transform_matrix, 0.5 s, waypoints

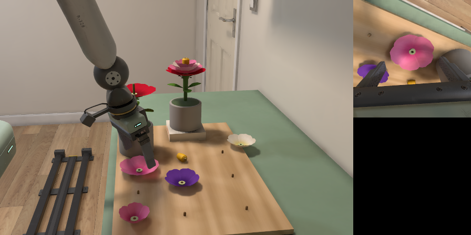R 458 76 847, 23 12 -97, -46 89 0, 110. Base. Camera 455 -760 1275, 11 92 -37, 99 -12 0
matrix: -0.857 -0.461 0.230 0.458 -0.445 0.888 0.120 0.076 -0.260 0.001 -0.966 0.847; gripper: 0.110
base: 0.000 0.000 0.000

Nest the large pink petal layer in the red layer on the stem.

matrix: -0.857 -0.460 0.232 0.457 -0.443 0.888 0.121 0.076 -0.261 0.001 -0.965 0.817
